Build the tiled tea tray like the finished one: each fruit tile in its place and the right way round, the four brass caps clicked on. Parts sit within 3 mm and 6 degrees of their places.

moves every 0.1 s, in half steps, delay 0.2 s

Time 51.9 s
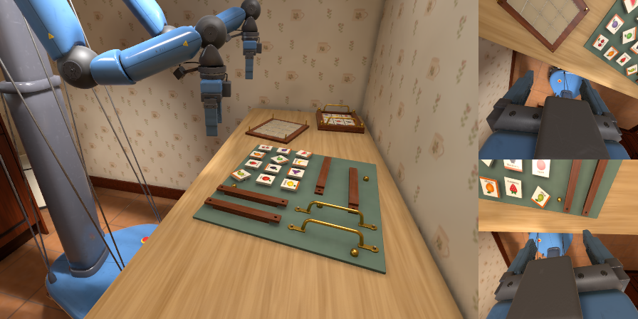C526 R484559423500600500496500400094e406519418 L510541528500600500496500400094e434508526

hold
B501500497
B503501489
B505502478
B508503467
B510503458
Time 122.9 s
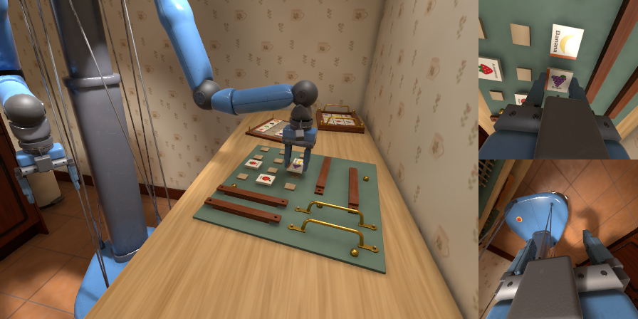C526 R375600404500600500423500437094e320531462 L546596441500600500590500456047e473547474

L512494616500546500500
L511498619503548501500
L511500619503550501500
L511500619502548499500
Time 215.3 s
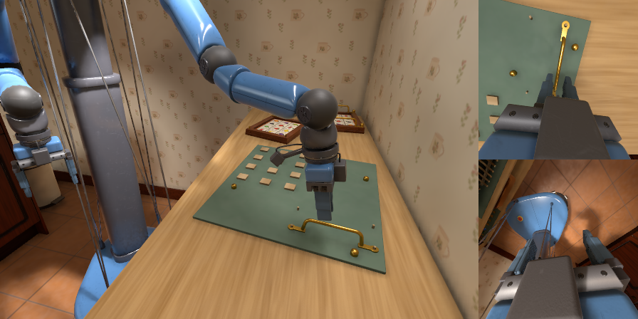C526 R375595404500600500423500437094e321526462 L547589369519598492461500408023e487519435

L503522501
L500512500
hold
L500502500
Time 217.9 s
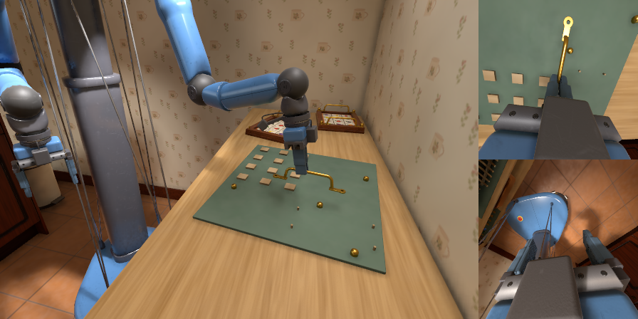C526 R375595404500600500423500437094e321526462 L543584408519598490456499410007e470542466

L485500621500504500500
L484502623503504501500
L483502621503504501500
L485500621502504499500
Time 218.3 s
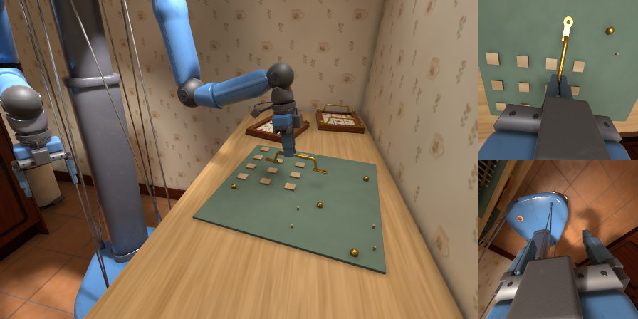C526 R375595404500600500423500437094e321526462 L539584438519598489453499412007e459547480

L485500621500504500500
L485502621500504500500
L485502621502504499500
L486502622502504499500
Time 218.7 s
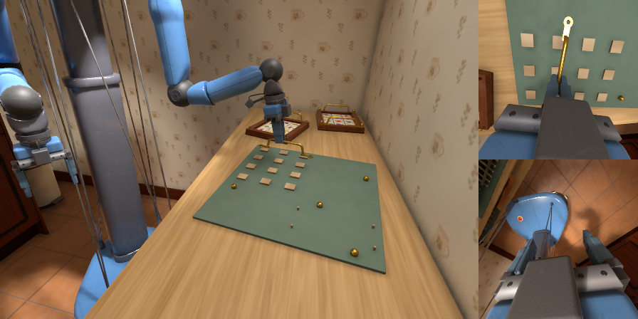C526 R375595404500600500423500437094e321526462 L535584465518598489450499413007e449548486

L486502622503504501500
L485500621503504501500
L485500621
L485502621500504500500
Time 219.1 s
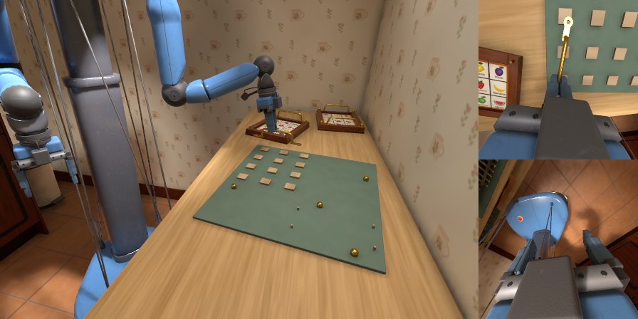C526 R375595404500600500423500437094e321526462 L531585491518598488447499415007e444548487

L486504609
L491506591502502499500
L495508563503502501500
L497508535
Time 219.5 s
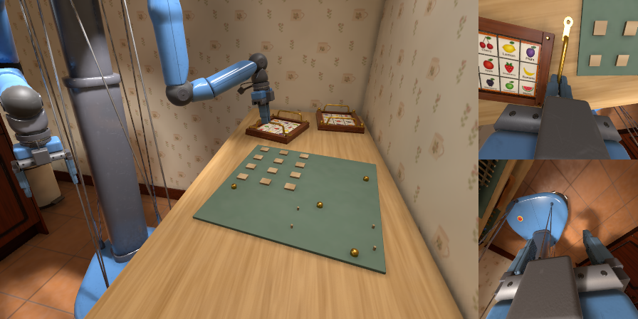C526 R375595404500600500423500437094e321526462 L528585516518598487445499417007e448548489

L498506514
hold
hold
hold
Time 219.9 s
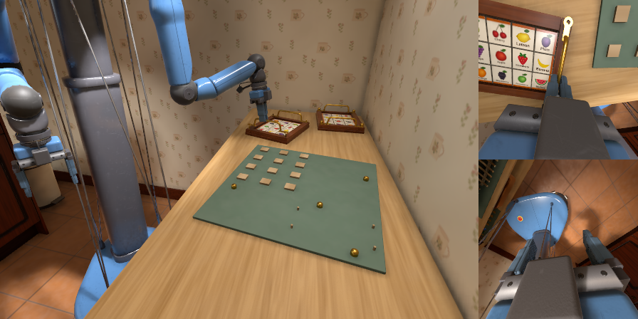C526 R375595404500600500423500437094e321526462 L527587525517598488444500417007e451548491

L500502500
L501508502
L500514500
L500516500
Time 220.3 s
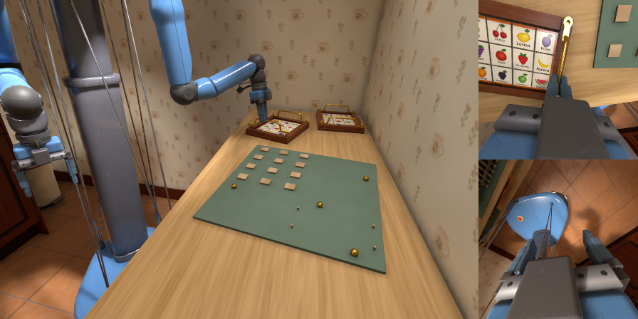C526 R375595404500600500423500437094e321526462 L527587525517598488444500417007e451548491

hold
L500502500
hold
hold
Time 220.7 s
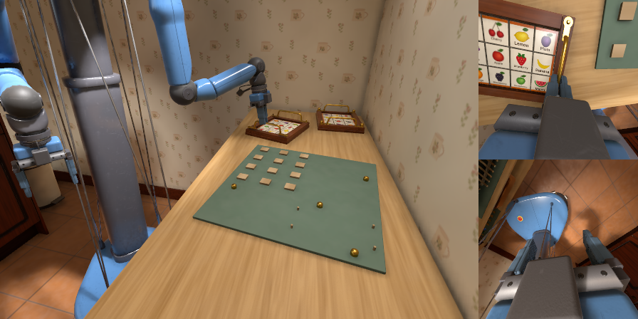C526 R375595404500600500423500437094e321526462 L527590525517598488444500417007e450548490

L500504500
L500508500500500500511
hold
hold
hold
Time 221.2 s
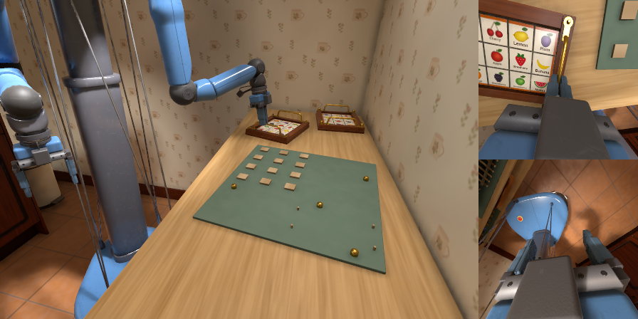C526 R375595404500600500423500437094e321526462 L527591525517598488444500417007e450548490

hold
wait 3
L500490500
L501478497
L500466487
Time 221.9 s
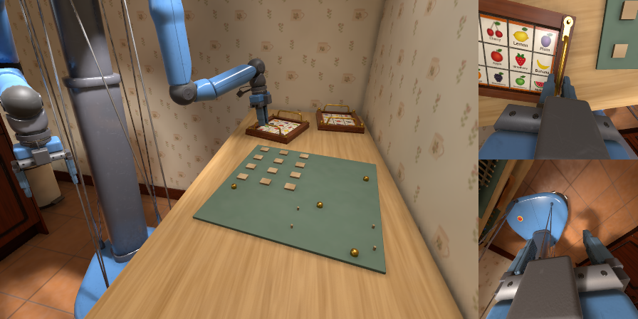C526 R375595404500600500423500437094e321526462 L527591525517598488444500417018e450548490

L501462471500502500503
L503474445
L503488419500502500506
L501496400
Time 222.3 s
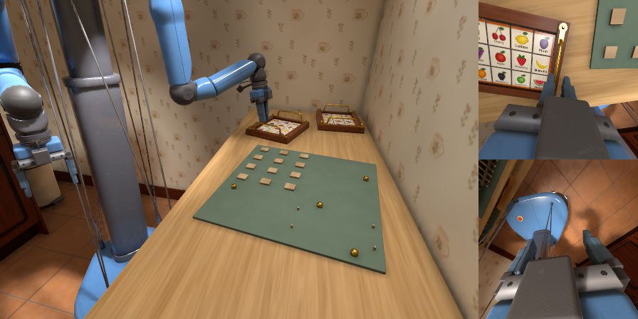C526 R375595404500600500423500437094e321526462 L527584522517598489444500417018e450548490

L495498389499502498503
L492500386
L487500386498502501503
L484500388498502501500
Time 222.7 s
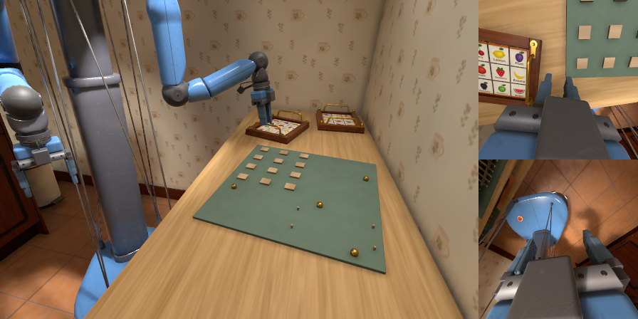C526 R375595404500600500423500437094e320526462 L527583501517598489443501418027e443548486

L479500388
L475500388497502499500
L470500388
L464500389498502501500
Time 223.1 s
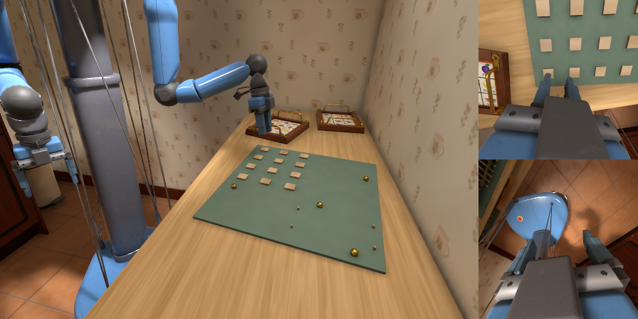C526 R375595404500600500423500437094e320526462 L524583480517598489442501419030e437548487

L461498392498504501500
L457500392
L453502394
L447510395498502501500
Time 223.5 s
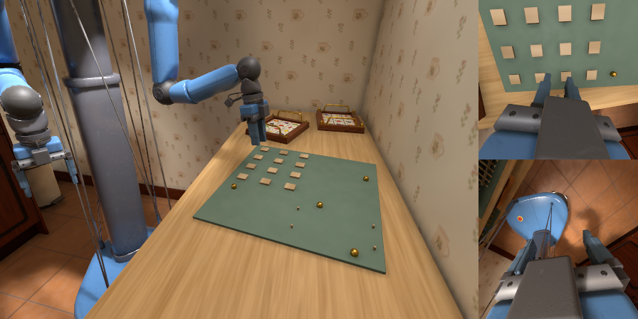C526 R375595404500600500423500437094e320526462 L517583455517598488441501420030e436548491

L444518398
L448530410498502501500
L456536426
L469530450
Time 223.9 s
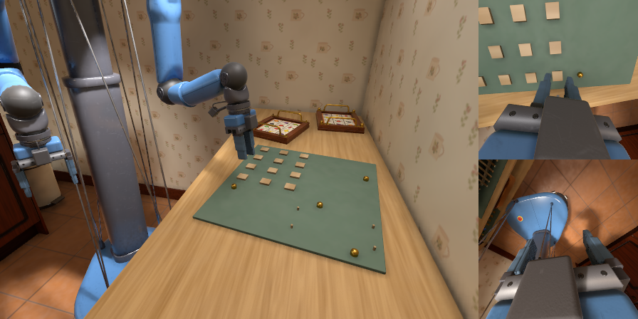C526 R375595404500600500423500437094e320526462 L504585430517598488439501420030e440548491

L483520475
L493510490
hold
L502500499500502500500
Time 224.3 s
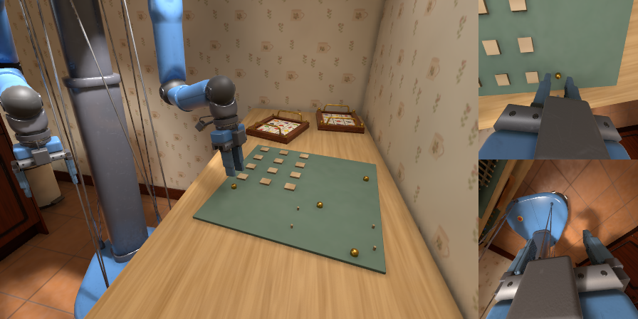C526 R375595404500600500423500437094e320526462 L497591419516598488439500421030e442548490

hold
hold
L499516503
L499534503
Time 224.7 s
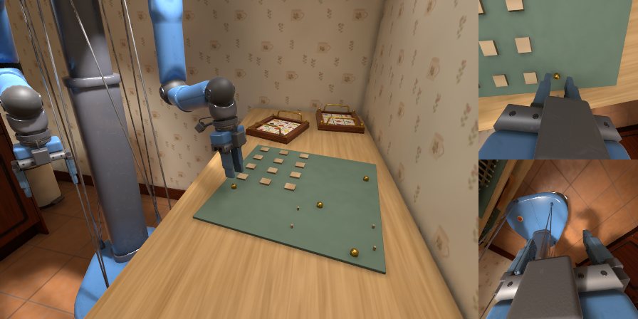C526 R375595404500600500423500437094e321526462 L497592418516598487438500421030e442548490

L499542503
L498540501
L498530501
L500518500
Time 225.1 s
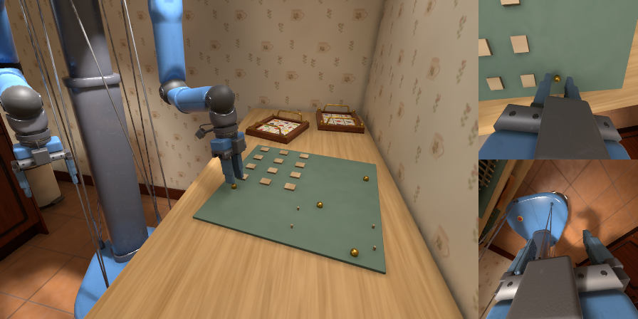C526 R375595404500600500423500437094e321526462 L497598418516598487438500421030e442548491

L500508500
L500502500
hold
L500500500500500500470
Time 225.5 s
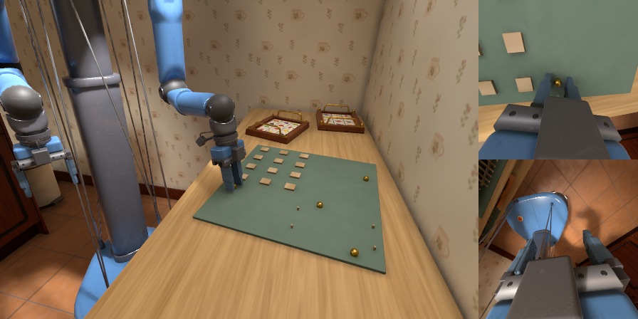C526 R375595404500600500423500437094e321526462 L497602418516598487438500421030e441548491

hold
hold
hold
hold
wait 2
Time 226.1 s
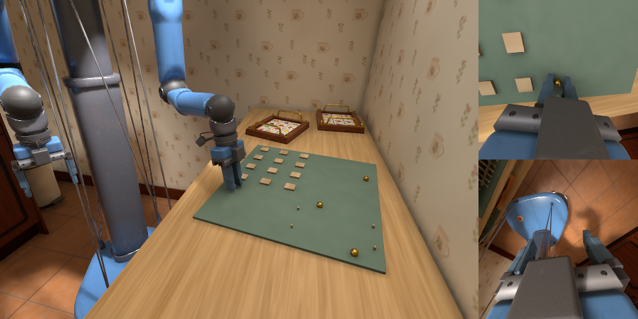C526 R375595404500600500423500437094e321526462 L497603418516598487438500421015e441548491

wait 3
L501488502
L506476508
L521456525
L537438544500498500500
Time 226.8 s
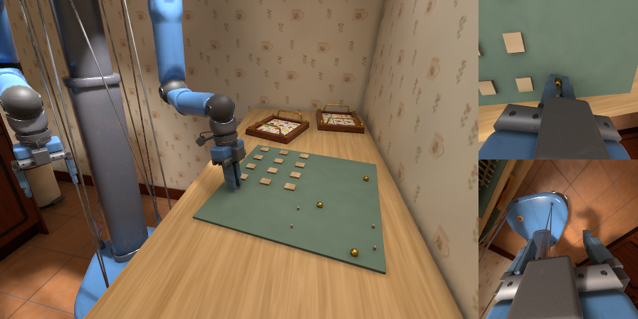C526 R375595404500600500423500437094e321526462 L497602419516598487438500421014e441548491

L554432567
L564436587
L566452599502498499500
L561472604502496499500
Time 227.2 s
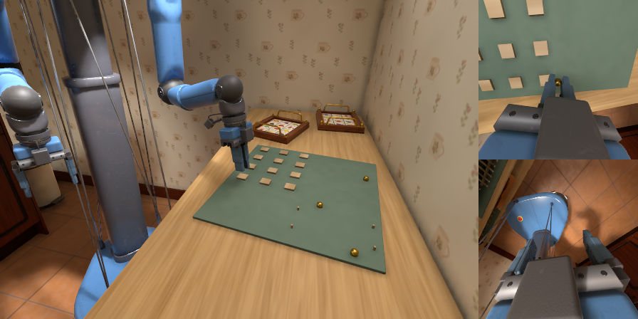C526 R375595404500600500423500437094e321526462 L505590428516598487439499421014e440548491

L554490607
L545498607502498499500
L537500609
L529500610502498499500
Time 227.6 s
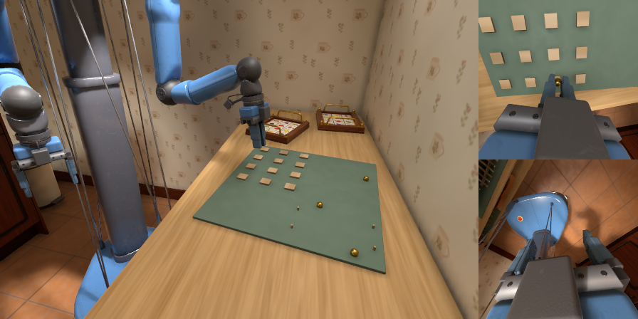C526 R375595404500600500423500437094e321526462 L518582450516598487440499420014e438548489

L521502612
L514502613502498499500
L506502615
L498500616503496501500
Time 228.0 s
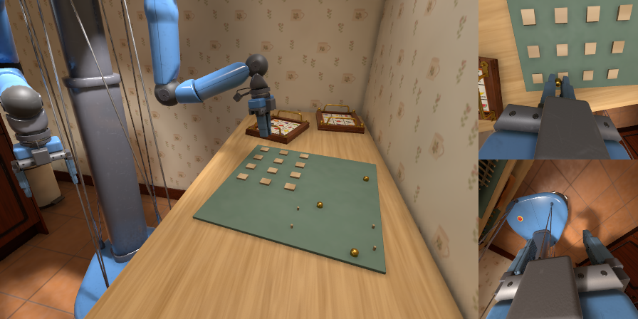C526 R375595404500600500423500437094e321526462 L524582474517598487441499419014e438548487

L489500616
L481502618
L471502620
L466502618502498499500
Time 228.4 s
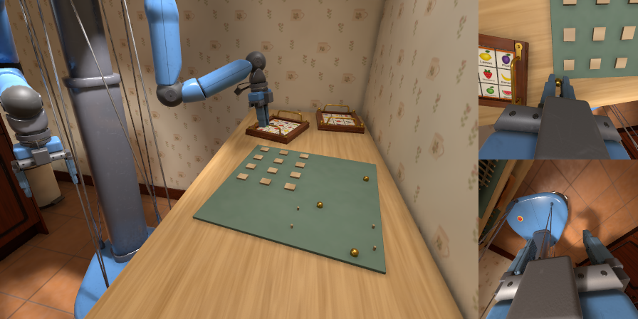C526 R375595404500600500423500437094e321526462 L524582496517598487442500418014e440548486

L463502611
L463504598501498502500
L471514569
L482528540501498502500
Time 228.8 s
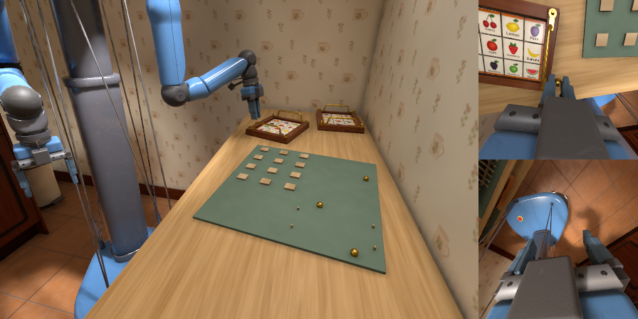C526 R375595404500600500423500437094e321526462 L517583524518598488443500418014e444548487

L493538517
L497540504
L500532500
L500522500
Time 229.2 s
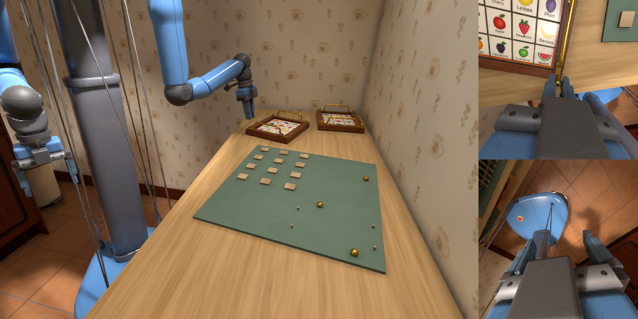C526 R375595404500600500423500437094e321526462 L513588535517598488444499417014e446548488

hold
hold
L500500500
hold
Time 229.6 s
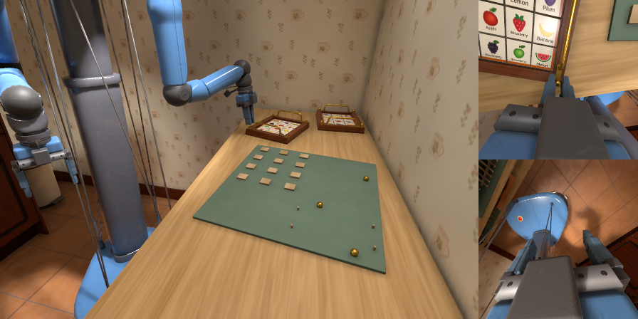C526 R375595404500600500423500437094e321526462 L513593535517598488444500417014e445548487

hold
L500504500
L500508500
L499510498
L499508498
L500508500
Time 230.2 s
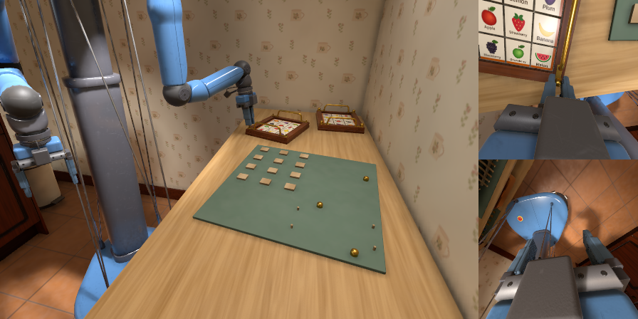C526 R375595404500600500423500437094e321526462 L513594535517598488444500417014e445548487

L500510500
hold
hold
L500500500
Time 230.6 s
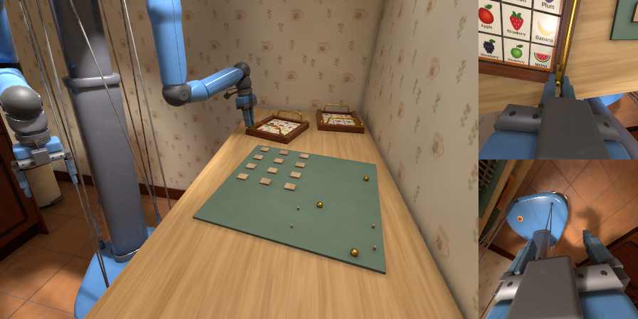C526 R375595404500600500423500437094e321526462 L512596535517598488444500417014e445548487

hold
L500500500502500499510
hold
hold
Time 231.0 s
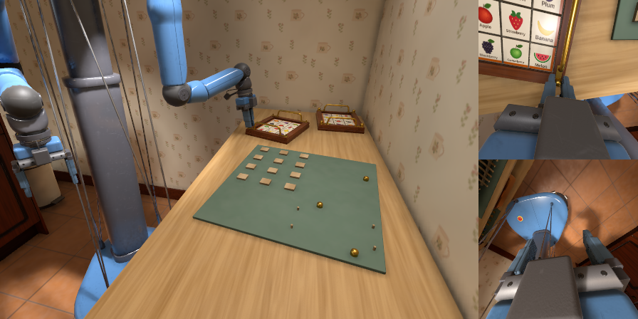C526 R375595404500600500423500437094e321526462 L512596535517598488444500417014e445548487

hold
L500498500501500502500
L498492501503500507500
L496486502509500514500
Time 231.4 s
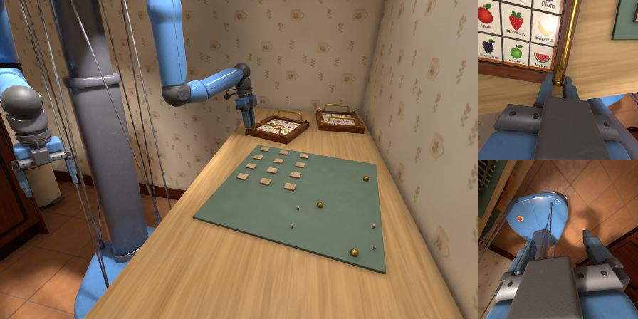C526 R375595404500600500423500437094e321526462 L512596535517598489444500417024e445548487

L496484502510500517500
L497486504510500517500
L499492503507500510500
hold
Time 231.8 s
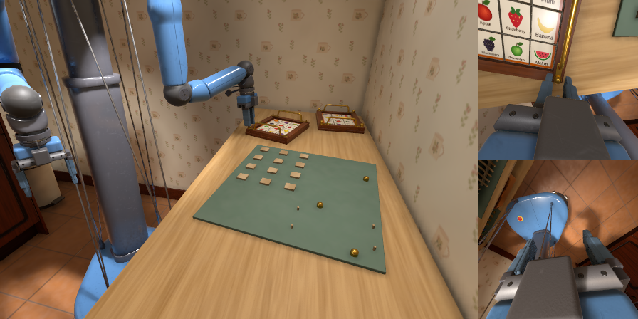C526 R375595404500600500423500437094e321526462 L512594535509599494444500417024e446548488

hold
L498498501500500500476
hold
L500500500
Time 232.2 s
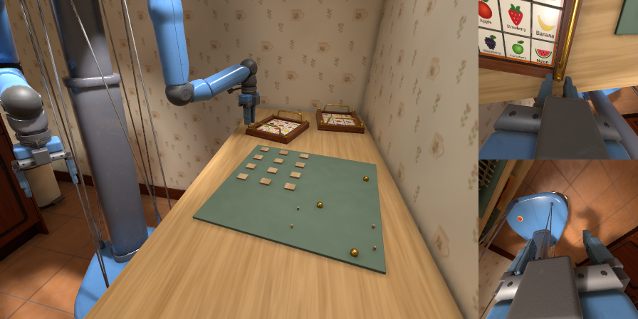C526 R375595404500600500423500437094e321526462 L512593535504600497444500417024e447548489

hold
hold
hold
hold
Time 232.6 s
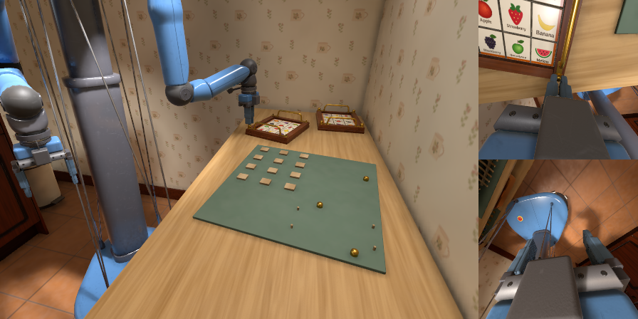C526 R375595404500600500423500437094e321526462 L512593535504600497444500417000e447548489

L500504500
L500508500
L500508500
L500508500
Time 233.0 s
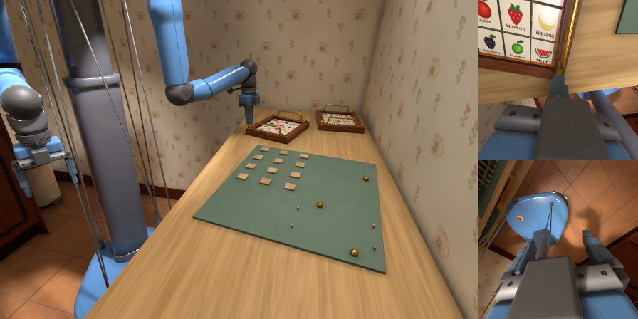C526 R375595404500600500423500437094e321526462 L512593535504600497444500417000e447548489

hold
hold
hold
L500516500
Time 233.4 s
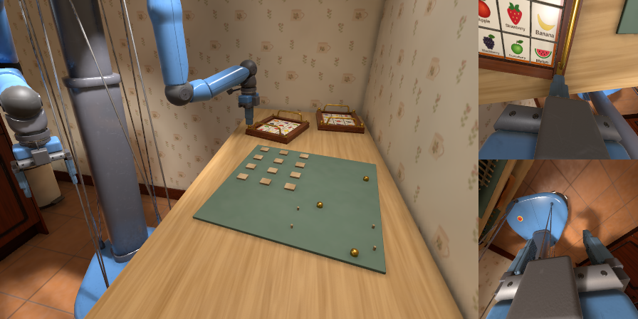C526 R375595404500600500423500437094e321526462 L512594535505600497444500417000e447548489

L500522500
L499530498
L501534497
L501534497
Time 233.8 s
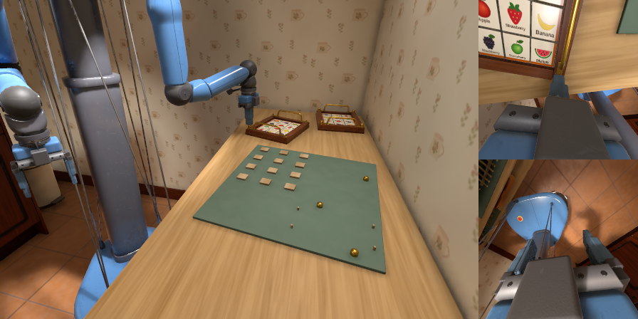C526 R374595403500600500423500437094e321526462 L511594535505600498444501417000e447548489

hold
hold
L501514497
L501498497499500503524
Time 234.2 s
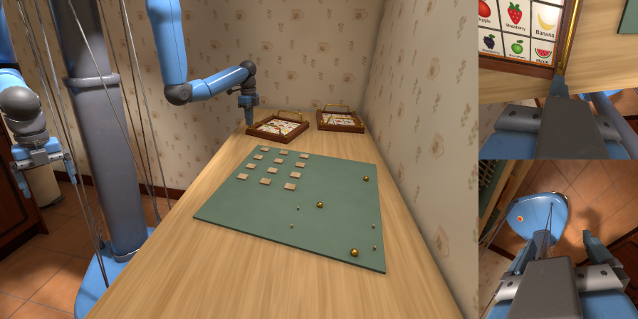C526 R374595403501600500423500437094e321526462 L511594535505600498444501417000e447548489

L501496497
L500496500
hold
L497496499
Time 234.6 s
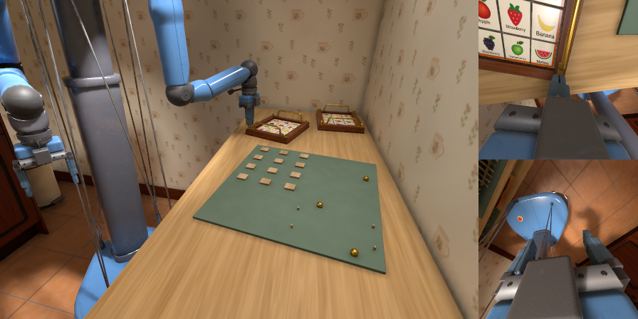C526 R375595404500600500423500437094e321526462 L512594535504600497444500417009e447548488

hold
hold
L503510501
L502520499
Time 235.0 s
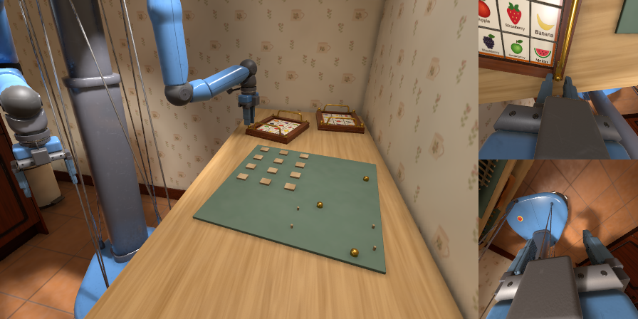C526 R375595404500600500423500437094e320526462 L511593535504600497444500417024e447548488

L499518498
L499510498
L500504500
hold
